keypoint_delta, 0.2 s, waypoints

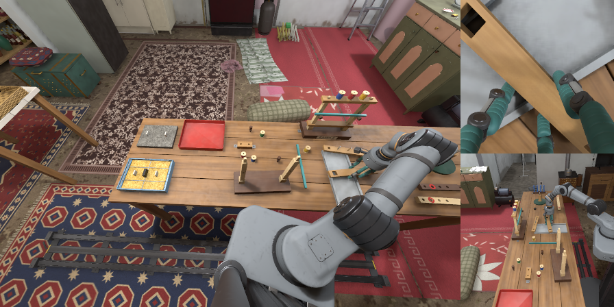R 696 823 368, 0 100 0, -9 0 100, 57. Base. Camera 854, 0 86 52, 100 0 0

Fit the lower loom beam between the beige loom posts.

R500464501499501509501500491 B500500500
